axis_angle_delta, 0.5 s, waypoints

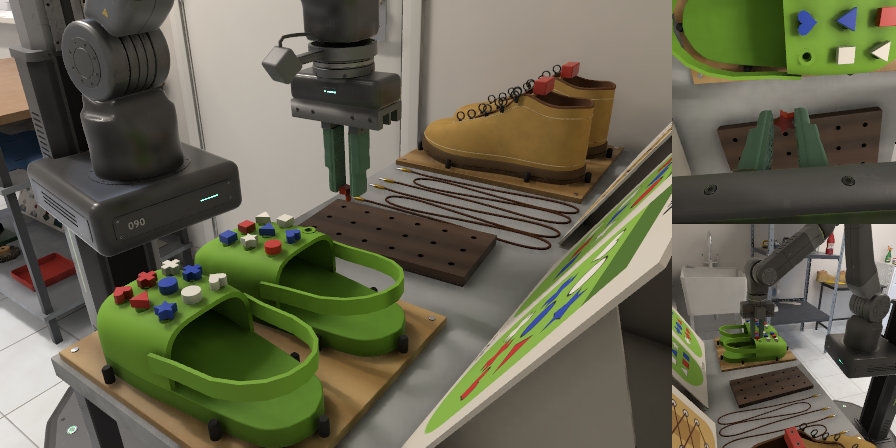R 519 39 130, 1 1 -100, -99 -17 -1, 18. Camera 926 -365 365, -65 61 -45, 70 72 -4

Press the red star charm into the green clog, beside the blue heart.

position: -1.6 -4.9 -0.5; rotation: -0.14 0.00 -0.99 1.6; gripper: 0.0
